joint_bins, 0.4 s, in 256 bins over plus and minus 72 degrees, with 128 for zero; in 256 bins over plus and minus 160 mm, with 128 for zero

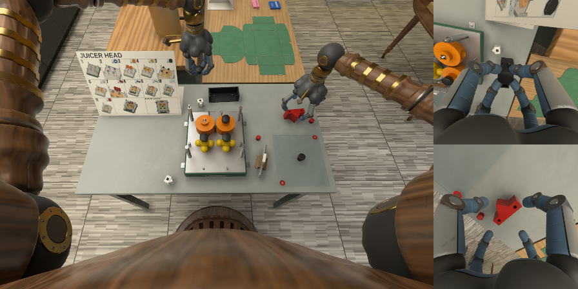R joints 63 73 -101 97 71 -81 31, 660 -389 90, 0 0 -100, 99 11 0, 104, tips 0 -62 179, 61 0 179, 0 62 179, -62 0 179. L joints 22 98 -113 82 102 -69 -69, 768 77 215, 0 0 -100, 57 82 0, 30, tips 0 24 178, 25 0 178, 0 -25 178, -25 0 178. Torso joints 414. Base. Head 0 64. Camera 101 -2 837, 43 0 -90, 0 -100 0

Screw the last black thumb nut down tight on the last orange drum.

128 128 128 128 128 128 128 135 128 128 128 128 128 128 128 128 128 128 128 128 130 133 123 143 128 136 199 20 128 128 128 129 129 129 128 128 128 128 128 128 127 128 128 128 128 128
